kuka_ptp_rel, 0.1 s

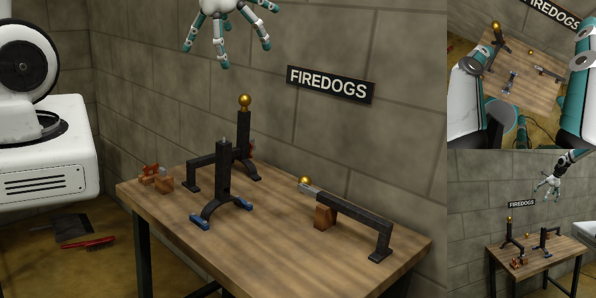R joints -26 -7 124 1 33 125, 511 223 467, 45 22 -87, -9 -95 -30, 149, tips 0 -83 147, 112 -37 129, 48 67 147, -48 67 147, -113 -37 129. Torso joints 791. Base. Camera 141 -630 582, 35 86 -38, 93 -36 3

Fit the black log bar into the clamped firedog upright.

PTP_REL {A1 1.05, A2 2.04, A3 -1.51, A4 0.81, A5 0.81, A6 -4.84}
GRIP(131.8)
SET_thumb({thumb_x 0.0, thumb_y 2.2, thumb_z 0.0})
SET_middle({middle_x -2.0, middle_y -2.7, middle_z 0.1})
SET_ring({ring_x 2.0, ring_y -2.7, ring_z 0.1})
